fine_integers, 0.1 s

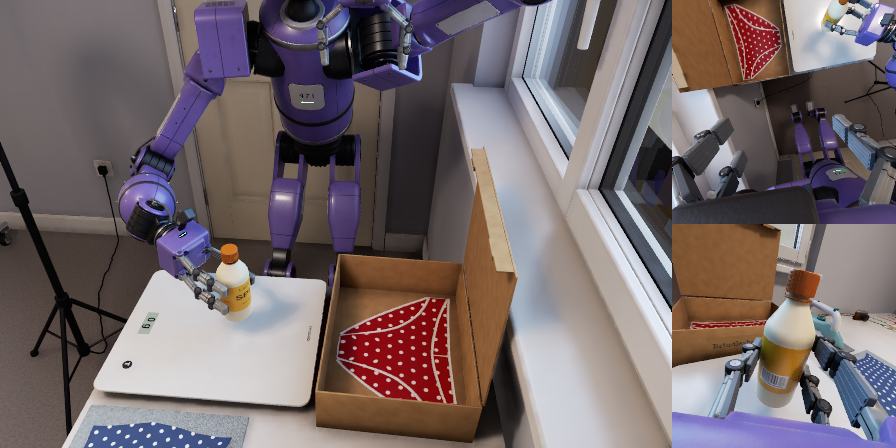R 625 -73 909, 52 84 -18, 85 -53 -3, 58. L 380 150 1255, 11 1 -99, 3 -100 -1, 128. Camera 1334 180 1585, -81 -7 -59, -9 100 1
62508,-7346,90852,-17808,-9493,-14554,5823,37989,14990,125493,-31254,-486,-1704,12799

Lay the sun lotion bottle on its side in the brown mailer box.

62502,-4931,92152,-19331,-9112,-13484,4882,37971,15004,125483,-31256,-484,-1704,12800
